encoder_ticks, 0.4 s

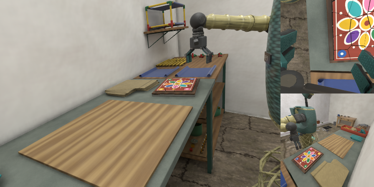R joints 121 102 67 135 90 99 -35, 429 -501 150, 1 -1 -100, 94 -35 1, 112. Torso joints 609. Base. Camera 328 579 344, 41 -86 -31, -91 -38 -13
3421,3205,2805,3584,3069,3169,1651,112,609,0,0,2048

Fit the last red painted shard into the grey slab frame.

3458,3225,2858,3661,3146,3239,1719,111,609,0,0,2048
